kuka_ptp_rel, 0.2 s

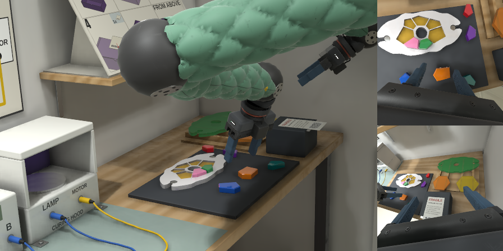R joints 105 -9 143 144 145 102 -156, 497 -381 188, 77 23 -59, 21 -97 -11, 110. L joints 75 26 -109 120 -139 67 73, 586 -71 68, 33 -22 -92, -56 -83 0, 66. Torso joints 797. Camera 175 1313 578, 35 -89 -29, -93 -35 -4

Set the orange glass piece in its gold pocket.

L: PTP_REL {A1 0.58, A2 0.16, A3 -1.39, A4 0.12, A5 0.57, A6 -3.69, A7 -6.94}
